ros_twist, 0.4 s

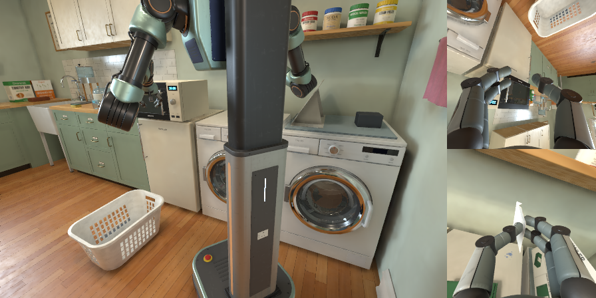R 524 -499 1277, 64 -76 -8, -71 -63 32, 0, tips 0 -5 144, 12 11 147, -12 5 147. L 449 263 1053, 67 -9 -74, 6 100 -7, 34, tips 0 26 145, 12 -25 146, -12 -25 147. Base. Camera -662 375 1195, 85 -39 -35, -43 -90 -3

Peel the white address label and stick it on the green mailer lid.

right_twist: {linear: {x: -0.001, y: 0.002, z: 0.001}, angular: {x: 0.00, y: 0.00, z: 0.00}}
right_gripper: {position: 0.000}
right_thumb: {thumb_x: 0.000, thumb_y: 0.000, thumb_z: 0.000}
right_index: {index_x: 0.000, index_y: 0.000, index_z: 0.000}
right_middle: {middle_x: 0.000, middle_y: 0.000, middle_z: 0.000}
left_twist: {linear: {x: -0.001, y: 0.001, z: 0.000}, angular: {x: 0.00, y: 0.00, z: 0.00}}
left_gripper: {position: 0.034}
left_thumb: {thumb_x: 0.000, thumb_y: 0.000, thumb_z: 0.000}
left_index: {index_x: 0.000, index_y: 0.000, index_z: 0.000}
left_middle: {middle_x: 0.000, middle_y: 0.000, middle_z: 0.000}
cmd_vel: {linear: {x: 0.034, y: 0.126}, angular: {z: 0.093}}
